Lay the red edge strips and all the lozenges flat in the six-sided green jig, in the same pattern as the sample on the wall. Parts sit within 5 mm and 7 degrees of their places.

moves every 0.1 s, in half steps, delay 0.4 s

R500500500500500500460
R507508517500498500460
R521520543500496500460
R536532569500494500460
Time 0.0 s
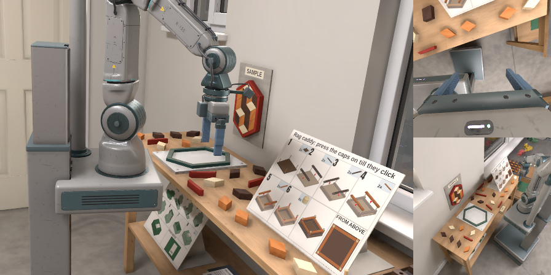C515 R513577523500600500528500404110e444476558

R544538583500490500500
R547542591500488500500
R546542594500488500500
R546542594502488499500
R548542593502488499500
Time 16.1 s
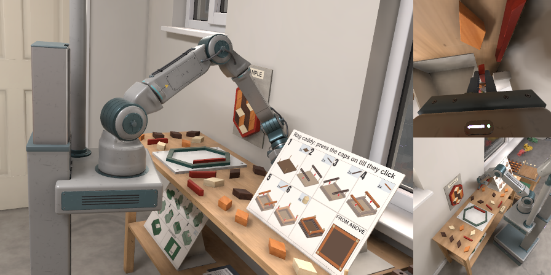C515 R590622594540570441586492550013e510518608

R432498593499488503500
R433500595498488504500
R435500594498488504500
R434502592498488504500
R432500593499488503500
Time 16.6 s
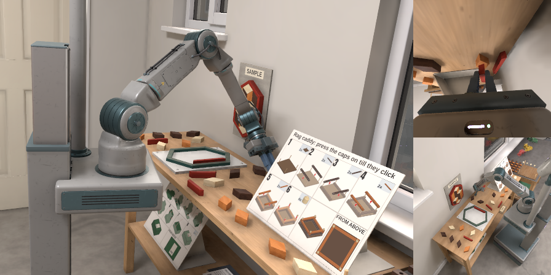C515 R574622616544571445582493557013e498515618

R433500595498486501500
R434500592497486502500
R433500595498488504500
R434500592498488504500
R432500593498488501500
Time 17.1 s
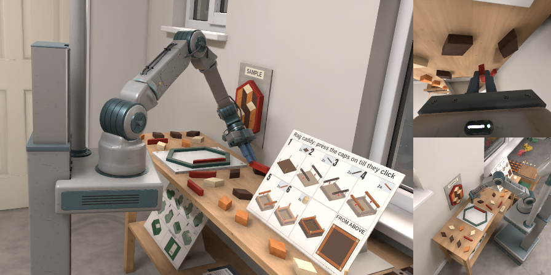C515 R555622643549571449575496566013e489516627

R434500592498488501500
R433500595498488501500
R435500594498486501500
R435500594498484501500
R435500591500484500500
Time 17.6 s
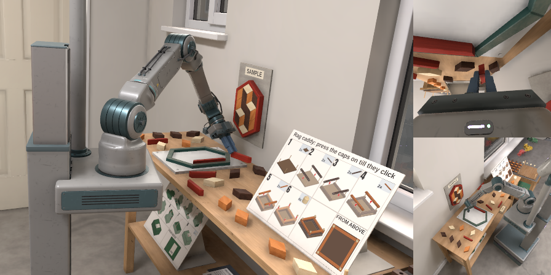C515 R538622667553571453567499574013e480520635

R436502589500484500500
R442506583500486500500
R458514562500490500500
R474522539501494502500
R488516519
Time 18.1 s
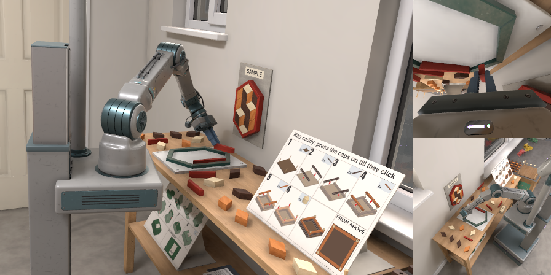C515 R522622689558571459558501582013e471529644

hold
R500500500
hold
hold
R503504501
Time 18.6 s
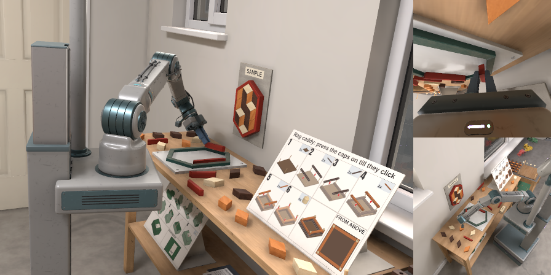C515 R512626703560571463551501586013e466539650

R502508503
R501512502
R500512500
R502510499
R504508502
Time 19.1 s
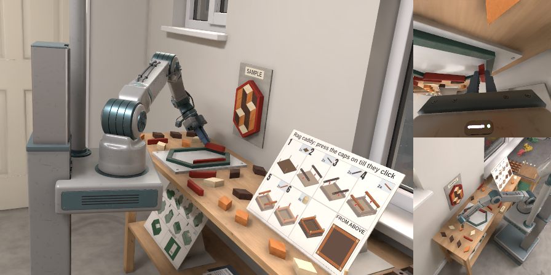C515 R512626703560571463551501586013e466540650

R502506503
R501508502
R501510502
R500510500502500499510
R500506500500500500507
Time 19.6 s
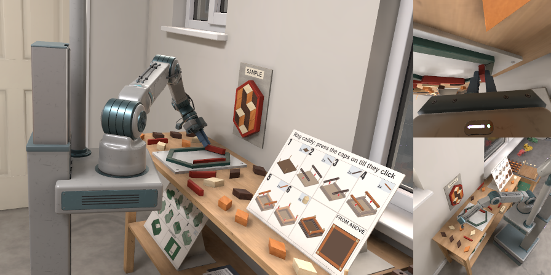C515 R513629704560571463551501586013e466542650

hold
R500502500500500500500
hold
hold
R502476499
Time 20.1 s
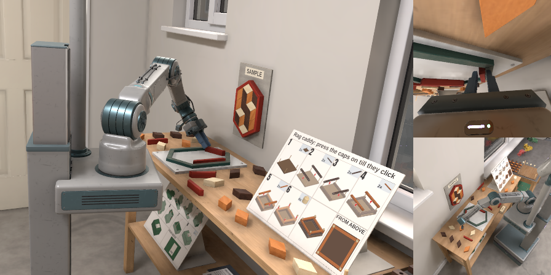C515 R513631704560571463551501586020e466544651

R504452495500500500512
R525448471502502499500
R546464445505504497500
R567482425507508496500
R572492418507510496500
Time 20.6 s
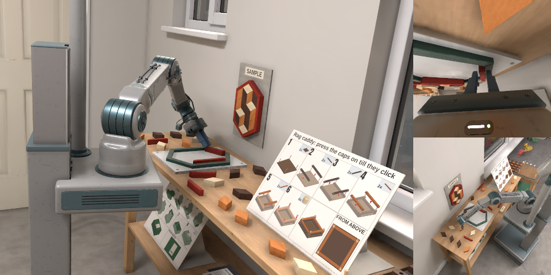C515 R513628704561571464551500586021e466543651

R576498416507510496500
R575498414509510495500
R575498414509510495500
R572500418509510495500
R566502426514508501500
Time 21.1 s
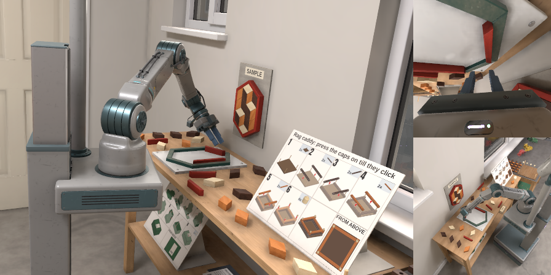C515 R527622688560571464556495583032e471528643

R557502436521506508500
R550502443528504516500
R545502450531502521500
R543502454532502523500
R541502455532502523500
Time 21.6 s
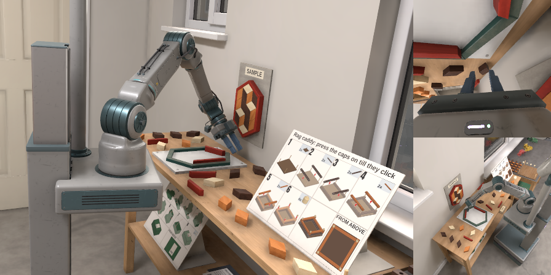C515 R544622670560572465561487578032e479518634

R541504455532502523500
R542502457532502523500
R543502454532502523500
R544498453530504524500
R549498445526506520500
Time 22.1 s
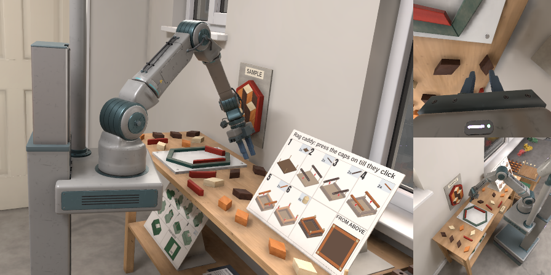C515 R557623655543589487567478571032e492508617

R557498439521508516500
R564500427514510508500
R571500419508512505500
R573502415504512502500
R576502416504512502500
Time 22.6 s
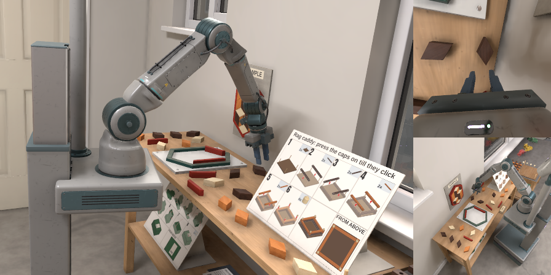C515 R567623644526596508574475563032e508506593

R572506418503512501500
R564514427503512501500
R543528454501508502500
R520538479500506500500
R504528495
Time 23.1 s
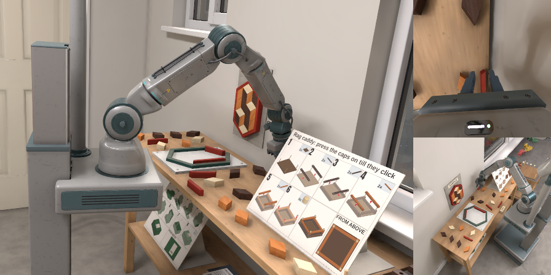C515 R585623624522597513581474553032e518510575

hold
hold
R500500500
R500502500
R500504500501498502500
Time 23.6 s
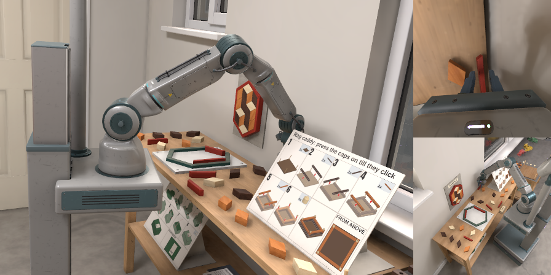C515 R594630614523597512584474547032e524517569

R500508500
R500510500500498500500
R500510500
R498510501
R499512498
R500512500
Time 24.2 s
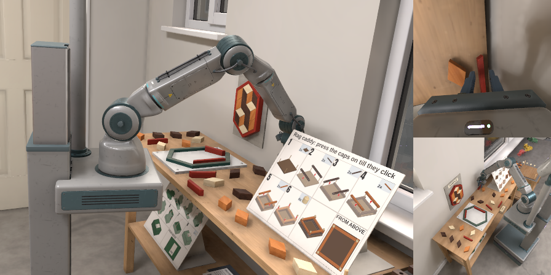C515 R594631614522597513584474548032e525517569

R500510500
R500510500
R500510500
hold
hold
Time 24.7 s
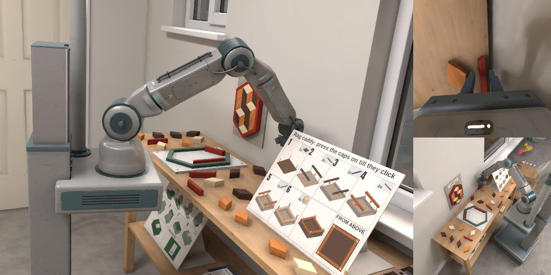C515 R594634614522597513584474548032e526519569

R500498500500500500475
hold
hold
hold
hold
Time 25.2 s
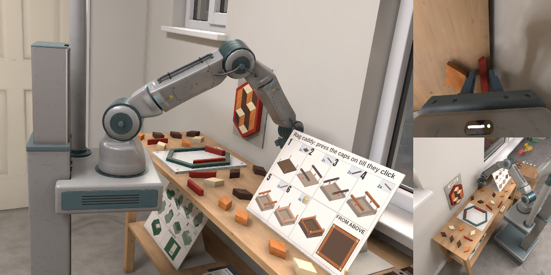C515 R594636614522597513584474548032e526520570

hold
R499470498
R497440502502496499500
R477422516502484499500
R452432537500470500500
R432458554498464501500
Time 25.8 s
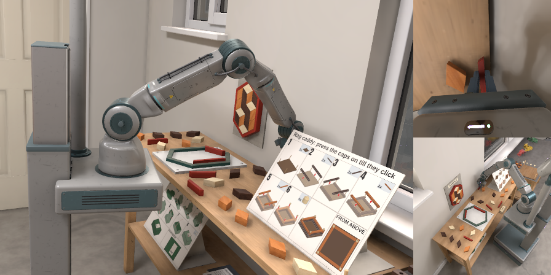C515 R594635614522597513584474548013e526520570

R418484565500464500500
R411500569500466500500
R408500568500464500500
R410500567498464504500
R409500565494464506500
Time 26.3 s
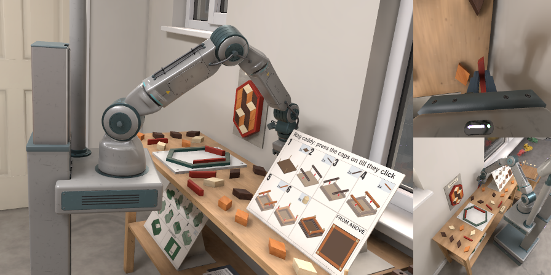C515 R588621618521596516576474559013e519510567

R409500565491464505500
R409500565491464505500
R410500564490466506500
R410500564489466504500
R409500565489464502500
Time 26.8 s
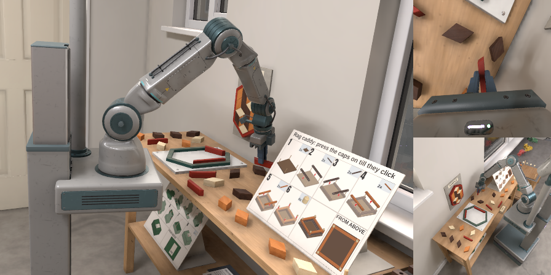C515 R563621637512597520552476582013e514505573

R408500564489464502500
R409500563490464503500
R412500563489466502500
R412500563489466502500
R410500564488464500500
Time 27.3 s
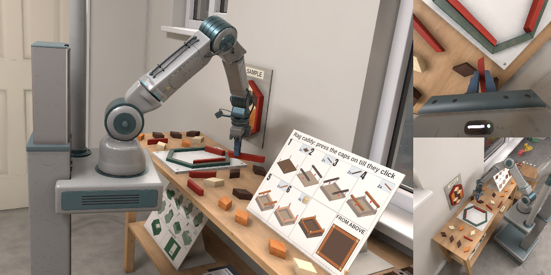C515 R539621654504599514523486596013e511505584

R412500563490464499500
R411498566493464500500
R411498566497466499500
R413500565500466500500
R415502561500466500500
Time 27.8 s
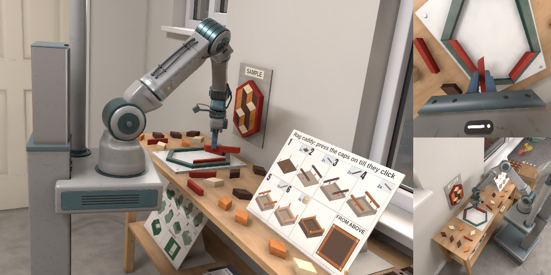C515 R516621670500600504492496600013e507507599

R424506556500470500500
R445516541502478499500
R468524524502486499500
R487518510
hold
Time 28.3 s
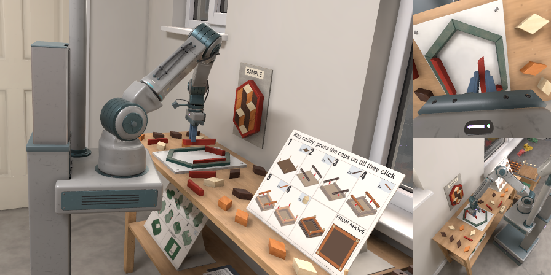C515 R496621685500600500464500593013e501512613

hold
hold
hold
hold
R500504500
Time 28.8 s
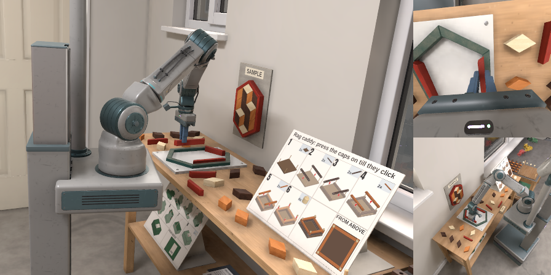C515 R485625693500600500451500587013e498516620

R502510499
R502512499
R501508497
R499508498
R499508498
R502508499
